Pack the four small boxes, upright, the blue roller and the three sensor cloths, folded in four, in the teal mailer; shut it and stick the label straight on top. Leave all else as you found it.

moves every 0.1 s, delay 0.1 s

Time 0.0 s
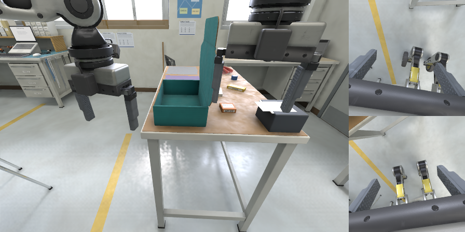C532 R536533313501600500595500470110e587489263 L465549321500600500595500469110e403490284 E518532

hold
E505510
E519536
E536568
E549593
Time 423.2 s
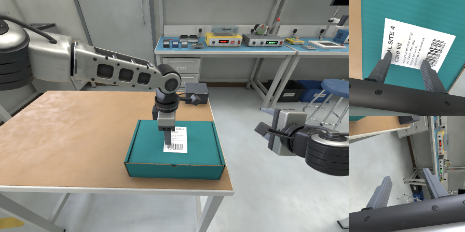C540 R572579341502543590501410543060e628532254 L496598339500600502497502400057e438516304 E500540

hold
L500503499500500500512
hold
L500503499500500500506
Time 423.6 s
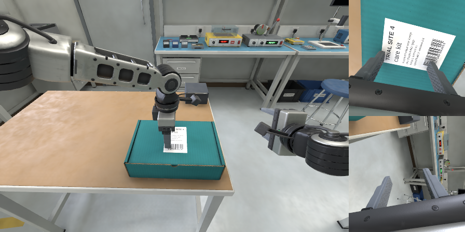C540 R572579341502543590501410543060e628532254 L496598339500600502497502400081e438516304 E500540

hold
hold
hold
L500497500
L502493499499500500460
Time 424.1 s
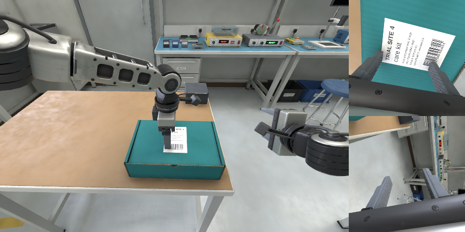C540 R572579341502543590501410543060e628532254 L496598339500600502497502400088e438516304 E500540

L512491497500500500460
L524493495500500500460
L529497496500500500460
L527501498500500500460e525502501
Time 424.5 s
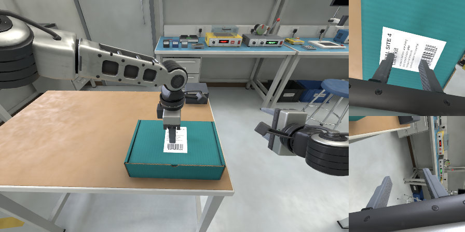C540 R572579341502543590501410543060e628532254 L502595337500600502497502400048e442516304 E500540

L516505500
L505507501
L500508500
L500507500
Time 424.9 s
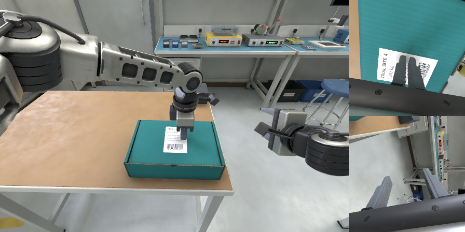C540 R572579341502543590501410543060e628532254 L509596337500600501497501400006e449517305 E500540

hold
L500503500500500500512
hold
hold
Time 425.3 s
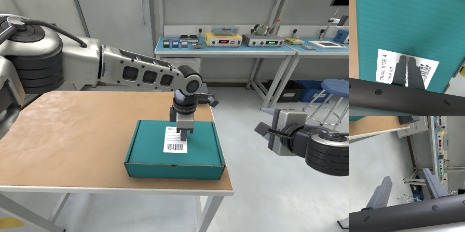C540 R572579341502543590501410543060e628532254 L509598337500600502497502400017e449518305 E500540

hold
L499503500500500500513
hold
L499502501499500500513
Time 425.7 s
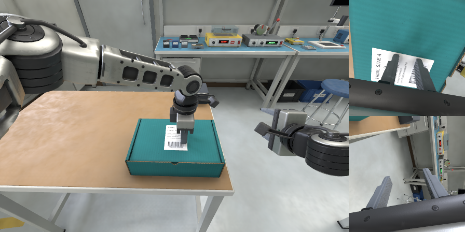C540 R572579341502543590501410543060e628532254 L509598337500600502497502400030e449518305 E500540

hold
L499503501500500500514
hold
L499503500500500500513
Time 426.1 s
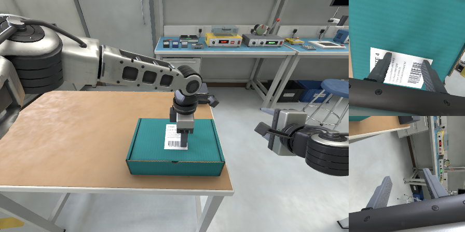C540 R572579341502543590501410543060e628532255 L509598337500600502497502400057e449518305 E500540

hold
L500503499499500501512
hold
L500503500500500500506
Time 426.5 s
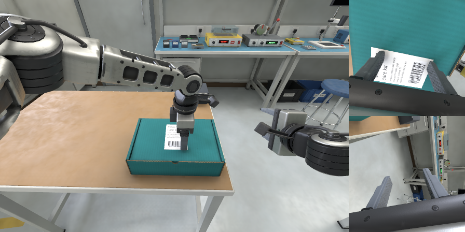C540 R572579341502543590501410543060e628532254 L509598337500600502497502400082e449518305 E500540

hold
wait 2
L499498500
L499492500
L500484501
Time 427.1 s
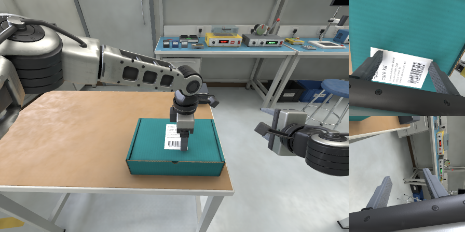C540 R572579341502543590501410543060e628532254 L509598337500600502497502400088e449518305 E500540

L499479500
L489479499
L477481497499500500500e477484495
L467481497e469483493
